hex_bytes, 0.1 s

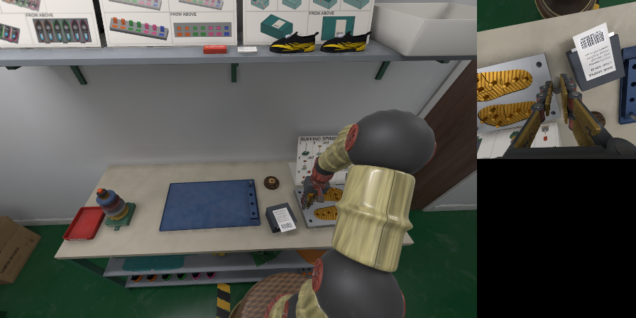R 324 796 481, -1 100 1, -100 -1 9, 14. Base. Camera 950, 0 71 70, 100 0 0

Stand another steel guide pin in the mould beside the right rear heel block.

85774985E800800800EE2800800800
